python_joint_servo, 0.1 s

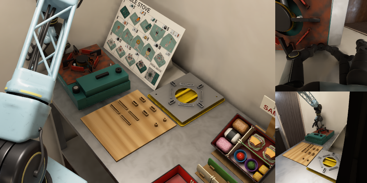R joints -18 57 34 83 -33 48 -94, 660 516 94, -1 8 -100, -90 42 5, 21, tips 0 -23 175, 30 113 166, 0 21 177, -30 113 166. Torso joints 589. Camera -116 -457 969, 61 41 -68, 56 -83 1
arm.servo_j([-0.318, 0.986, 0.600, 1.442, -0.572, 0.844, -1.639])
arm.gripper.move(0.021)
arm.move_thumb(0.000, -0.023, 0.175)
arm.move_index(0.030, 0.113, 0.166)
arm.move_middle(0.000, 0.021, 0.177)
arm.move_ring(-0.030, 0.113, 0.166)
torso.move(0.589)

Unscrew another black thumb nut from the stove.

arm.servo_j([-0.314, 0.985, 0.604, 1.448, -0.579, 0.835, -1.652])
arm.gripper.move(0.006)
arm.move_thumb(0.000, -0.017, 0.172)
arm.move_index(0.030, 0.105, 0.171)
arm.move_middle(0.000, 0.010, 0.173)
arm.move_ring(-0.030, 0.105, 0.171)
